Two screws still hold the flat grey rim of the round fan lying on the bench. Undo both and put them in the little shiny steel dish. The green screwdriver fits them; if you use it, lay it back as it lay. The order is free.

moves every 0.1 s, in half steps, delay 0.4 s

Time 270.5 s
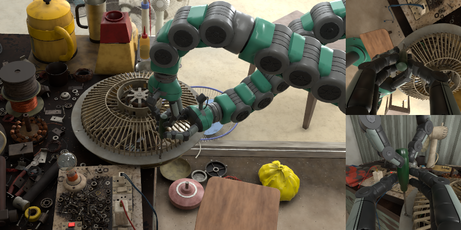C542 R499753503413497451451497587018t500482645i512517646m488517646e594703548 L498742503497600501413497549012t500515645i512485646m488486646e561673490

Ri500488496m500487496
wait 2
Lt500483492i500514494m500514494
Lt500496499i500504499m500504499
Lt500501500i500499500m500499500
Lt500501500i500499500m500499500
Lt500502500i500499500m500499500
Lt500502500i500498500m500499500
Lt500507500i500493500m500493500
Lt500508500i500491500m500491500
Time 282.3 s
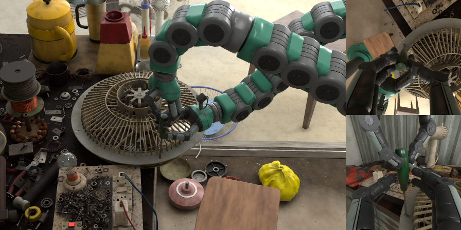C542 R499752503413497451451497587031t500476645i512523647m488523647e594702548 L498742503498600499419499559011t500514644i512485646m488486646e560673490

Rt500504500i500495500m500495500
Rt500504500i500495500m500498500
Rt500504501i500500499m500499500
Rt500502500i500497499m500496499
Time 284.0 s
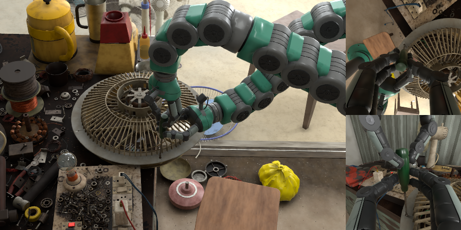C542 R499752503413497451451497587018t500483645i512518646m488518647e595702548 L498742503498600499419499559012t500514645i512485646m488485647e561673490

Lt500508500i500492499m500493499
Lt500508501i500492500m500492499
Li500492500m500492499
Li500498500m500497500
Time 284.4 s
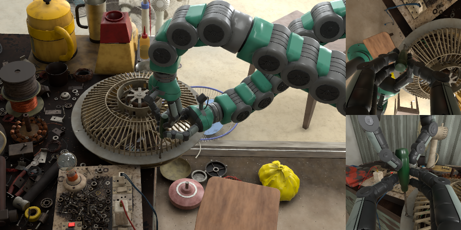C542 R499752503413497451451497587018t500483645i512518646m488518647e595702548 L498742503498600499419499559017t500516645i512482647m488482647e560673490

L502498500500512502500t500502500i500501500
L504496499503534504500m500501500
L504496499503562504500m500501500
L502500498498590502500
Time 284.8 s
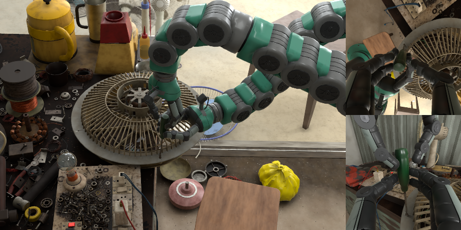C542 R500752503413497451451497587018t500482645i512517646m488518647e595702548 L498742503498600499419499559033t500524645i512474646m488474646e560673490

L502498498496608503500
Rt500515494i500488497m500487496 L502498500496614501500
L502500500496616501500
L500500500496616501500
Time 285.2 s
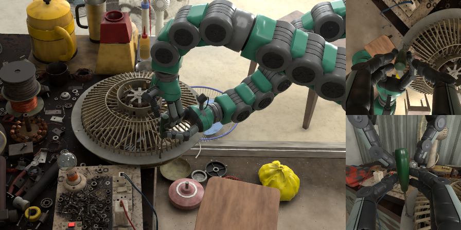C542 R500752503413497451451497587018t500482645i512517646m488518646e595702548 L499742503496600501442497581033t500526645i512475646m488475646e562668487

L502500498496618501500
L502500498496618501500
L501500496496616503500
L502502498494616501500
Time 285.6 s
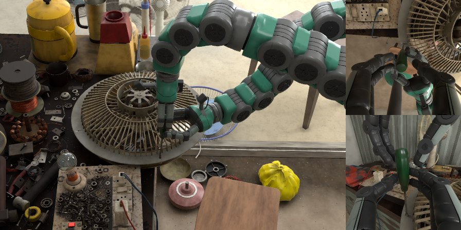C542 R500752503413497451451497587018t500482645i512517647m488518647e595702548 L499741503496600501519500598033t500526645i512475646m488475646e562666485

L502502498494616501500
L500502498496616501500
L500500498496616501500
L498500498494616501500
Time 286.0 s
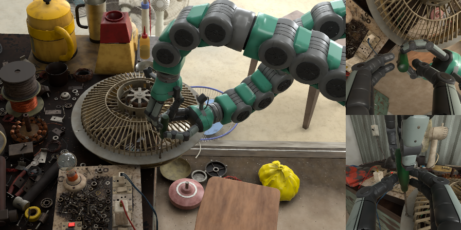C542 R500752503413497451451497587018t500482645i512517647m488518647e595702548 L499741503495600501585504552033t500526645i512475646m488475646e562664483

L498500500494616501500
L497502496496616501500
L500500498496616501500
L500500500496618501500
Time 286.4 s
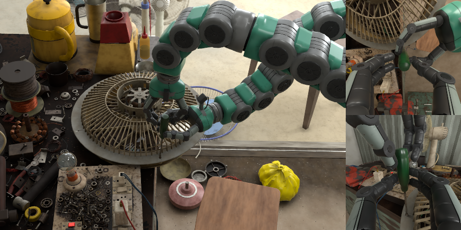C542 R500752503413497451451497587018t500482645i512517647m488518647e595702548 L499741502495600501596505472033t500526645i512475646m488475646e562664482

L498500500494616501500
L496500501494616501500
L496498501496616503500
L496498503496618503500
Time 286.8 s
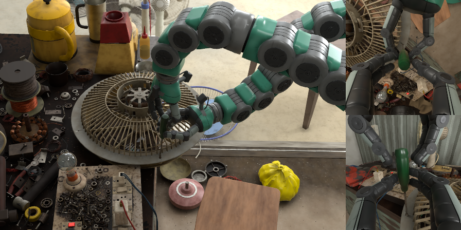C542 R500752503413497451451497587018t500482645i512517647m488518647e595702548 L499741502495600502544504410033t500526645i512475646m488475646e561665481

R500500500 L498498500496616503500
L498500502496616501500e491520485
L500500500494616501500e488526482
L500502502494616501500e488532482
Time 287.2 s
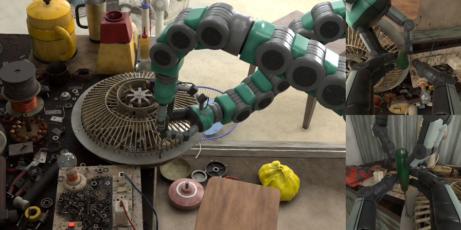C542 R500752503413497451451497587018t500482645i512517647m488518647e595702548 L498741502496600502464500407033t500526645i512475646m488475646e560667479

L500502502496604501500e493522487
L500502502498580500500e497506496
L502500502500550500500e500498500
R500500500 L500500502500522500500e500498500
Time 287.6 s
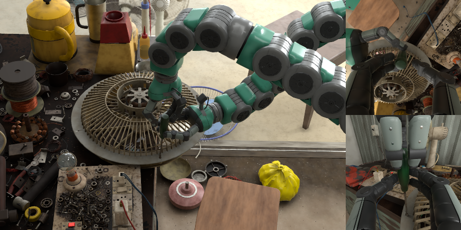C542 R500752503413497451451497587018t500482645i512517647m488518647e595702548 L498741503496600501407497464033t500526645i512475646m488475646e558672477

L500500500500506500500
hold
L500500500
hold
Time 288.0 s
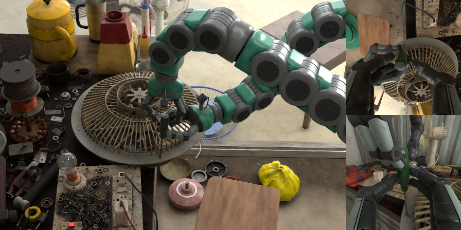C542 R500752503413497451451497587018t500482645i512517647m488518647e595702548 L498741503496600501401496514033t500526645i512475646m488475646e558673476

L502500500
L504500499t500498500i500502500m500502500
Lt500495500i500504500m500504500
hold
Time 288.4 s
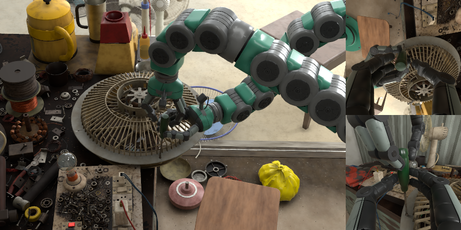C542 R500752503413497451451497587018t500482645i512517647m488518647e595702548 L498741503496600501401496514033t500526645i512475646m488475646e558673476

Lt500495500i500504500m500504500
Lt500495500i500504500m500504500
Lt500495500i500504500m500504500
Lt500495500i500504500m500504500
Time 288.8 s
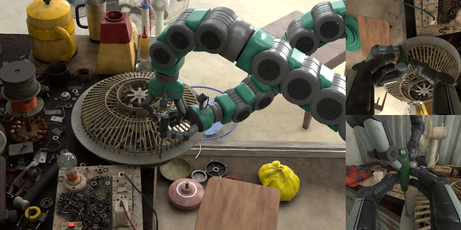C542 R500752503413497451451497587018t500482645i512517647m488518647e595702548 L499741503496600501401496514028t500523645i512478646m488477646e558672476

Lt500501500i500504500m500504500
Lt500501500i500499500m500504500
Lt500494498i500503499m500503499
Lt500482493i500511496m500510496
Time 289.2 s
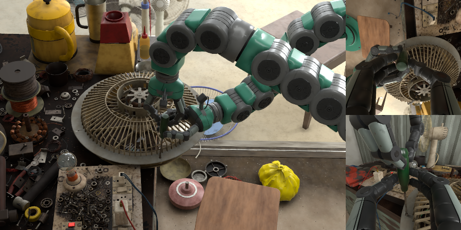C542 R500752503413497451451497587018t500482645i512517647m488518647e595702548 L499741503496600501401496514018t500517645i512482646m488482646e558672476

Lt500478490i500515494m500513494
Li500515494
Lt500480490i500517493m500514494
Lt500477489i500519492m500516494
Lt500475487i500521491m500517493
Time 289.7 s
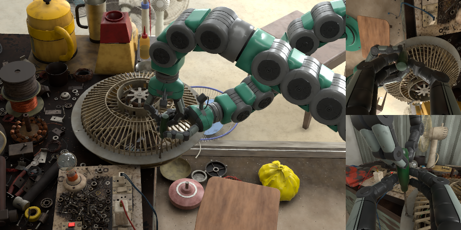C542 R500752503413497451451497587018t500482645i512517647m488518647e595702548 L499741503496600501401496514014t500515645i512483646m488485646e558672476

Li500522491m500518493
Lt500475486m500518492
hold
L500500500
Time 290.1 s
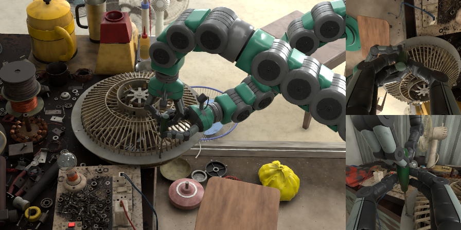C542 R500752503413497451451497587018t500482645i512517647m488518647e595702548 L499741503496600501401496514012t500514645i512483646m488486645e558672476

Rt500509497i500494498m500493498 L500502500
Rt500501500i500499500m500499500
Rt500499500i500501500m500501500
Rt500499500i500502500m500502500
Rt500499500i500502500m500502500
Rt500498500i500503500m500503500
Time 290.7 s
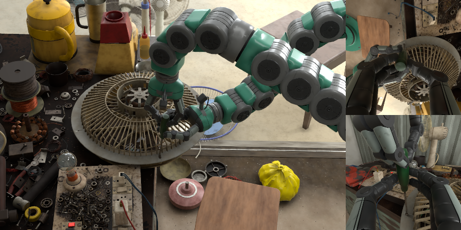C542 R500752503413497451451497587019t500481645i512517647m488518647e595702548 L499742503496600501401496514012t500513644i512483646m488486645e558672476

Rt500495500i500505500m500504500
hold
Rt500498500
hold
hold
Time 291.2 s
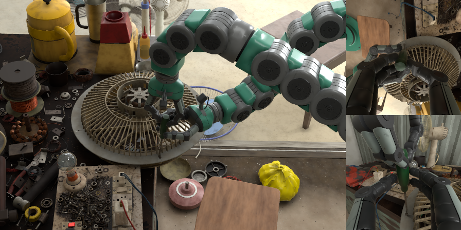C542 R500752503413497451451497587026t500478646i512521647m488522647e595702548 L499742503496600501401496514012t500513644i512483646m488486645e558672476

hold
L498500498500478500500
L496500499502452498500
L496500499503420495500
L495500497505398495500t500476487i500523490
L497500496506384497500
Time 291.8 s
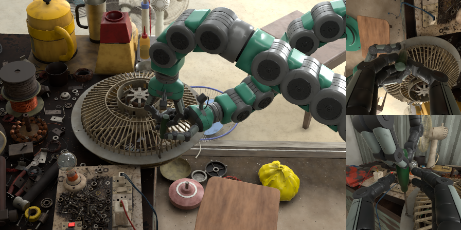C542 R500752503413497451451497587031t500476646i512523647m488524647e595702548 L499742503496600501401496513012t500513644i512483646m488486645e558672476

L499502496506382497500
L501500496506382497500
L504500497504382497500
L506500497504380497500
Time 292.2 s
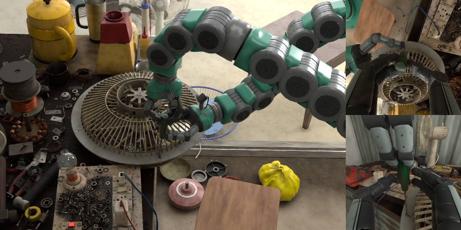C542 R500752503413497451451497587031t500476646i512523647m488524647e595702548 L498742502498600503416500445011t500513644i512484646m488486645e558670478

L504500499504380499500
L504500499504382499500
L506502499504382497500
L504500501506380499500
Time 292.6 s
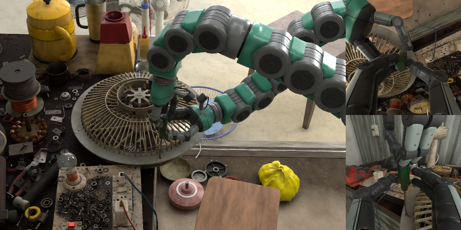C542 R500752503413497451451497587031t500476646i512523647m488524647e595702548 L498742502497600504474504403011t500513644i512484646m488486645e560666479

L503500504504380499500
L502500502504382499500
R498498500 L505500503504382497500
L505500503506380497500
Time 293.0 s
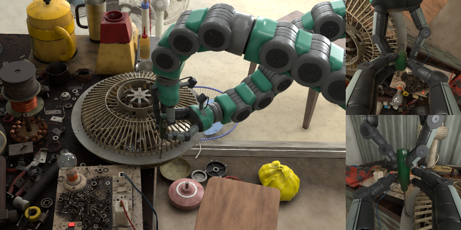C542 R500752503413497451451497587031t500476646i512523647m488524647e595702548 L499742502495600504555507417011t500513644i512484646m488486645e563663480

L503500506506380499500
L501500504504380499500
L499500504504382497500
L499500504506382497500
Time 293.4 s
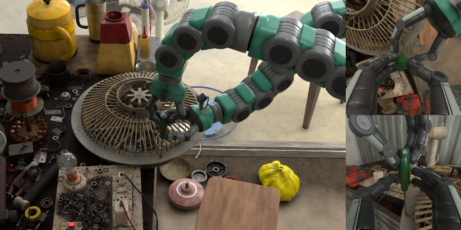C542 R499752503413497451451497587031t500476646i512523647m488524647e595702548 L500742502493600502599508485011t500513644i512484646m488486645e564662482

L497500505506380499500
L495500505504380499500
L494500503504380497500
R500500502 L496502503506382497500
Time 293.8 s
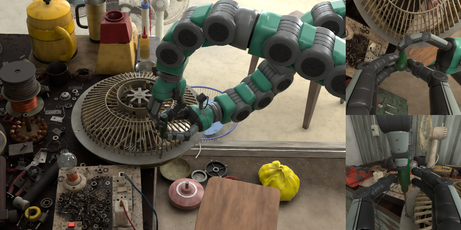C542 R499752503413497451451497587031t500476646i512523647m488524647e595702548 L500742503493600499577506564011t500513644i512484646m488486645e564663484

L496500501506382499500
L496500501504382499500
L495500497504384497500
L496500499504406499500
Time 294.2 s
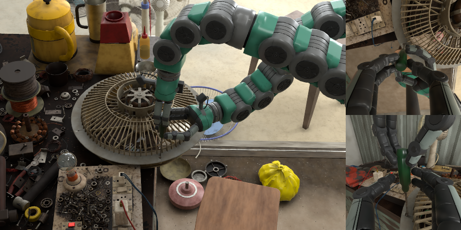C542 R499752503413497451451497587031t500476646i512523647m488524647e595702548 L499742504496600498503502600011t500513644i512484646m488486645e562667487

L498502498502432500500
L500500500500462500500
hold
hold
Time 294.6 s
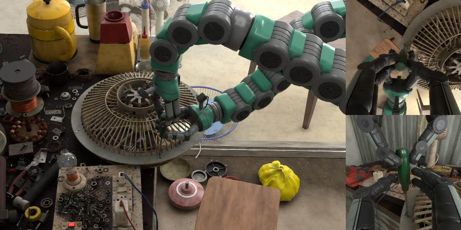C542 R499752503413497451451497587031t500476646i512523647m488524647e595702548 L498741504498600499429499571011t500513644i512484646m488486645e560672490

hold
R504500501 L500496500
R509500504 L500492500500502500500
R516500509 L500494500500520500500
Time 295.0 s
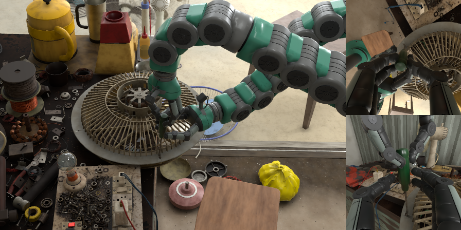C542 R499752503413497451451497587031t500476646i512523647m488524647e595702549 L498741504498600499415499553011t500513644i512484646m488486645e560674491

R521500512 L500494500496544501500
R521506512 L502494502494574501500
R516514511 L502498502492598500500
R514522510 L504500499492610500500
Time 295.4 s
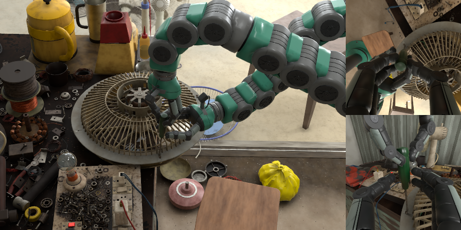C542 R501752504413497451451497587031t500476646i512523647m488524647e596702550 L498741504498600499418499557011t500513644i512484646m488486645e560673490

R510528508 L504502497492614501500
R507530507 L504498497493614503500
R507526505 L506498497492614501500
R507520505 L503498495492614501500
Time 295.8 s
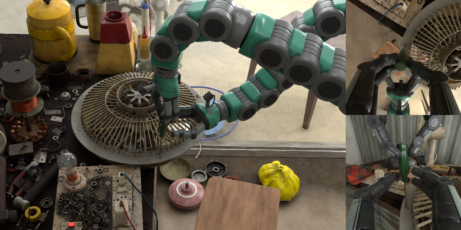C542 R505754507413497451451497587031t500476646i512523647m488524647e597702552 L498741504496600495468503595011t500513644i512484646m488486645e562669489

R505512503 L503500495492614501500
L501496496494614501500
L503498495494614499500
L501500494494614501500
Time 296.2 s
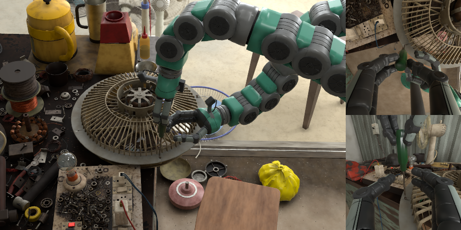C542 R506760508413497451451497587031t500476646i512523647m488524647e596706553 L499741503490599495547509588011t500513644i512484646m488486645e565663487

L499500494494614501500
R500500500 L499498492494614501500
L497500496494610499500t500477488i500523489
L497500496496590499500
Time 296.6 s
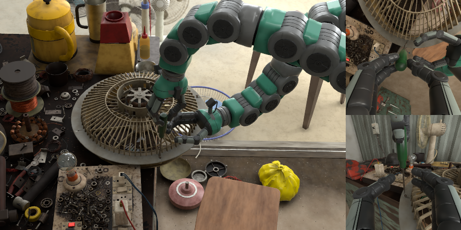C542 R507760508413497451451497587031t500476646i512523647m488524647e596707554 L499740502487599500596512526011t500513644i512484646m488486645e567660483

L497500496496564499500
L497500496498534500500
hold
L500500500
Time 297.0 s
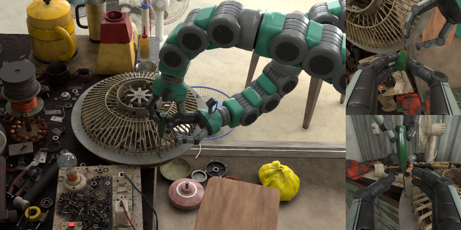C542 R507760508413497451451497587031t500476646i512523647m488524647e596707554 L499740501489599505588512454011t500513644i512484646m488486645e566660480

L500498500500500500500
hold
L500500500500502500500
L502502502500514500500
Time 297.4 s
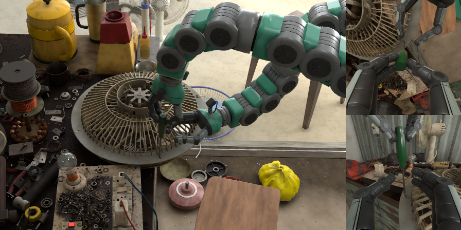C542 R507760508413497451451497587031t500476646i512523647m488524647e596707554 L499740501490599506580512441011t500513644i512484646m488486645e565660479

L503502504498524500500
L503502504498518500500
L501502504500508500500
L500502502
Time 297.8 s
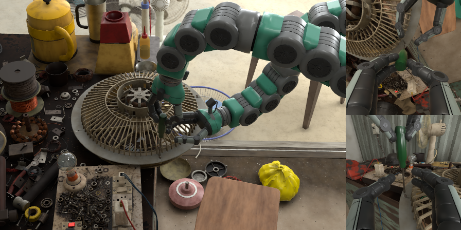C542 R507760508413497451451497587031t500476646i512523647m488524647e596707554 L499740501490599506577512438011t500513644i512484646m488486645e565660479

hold
hold
hold
L500500502
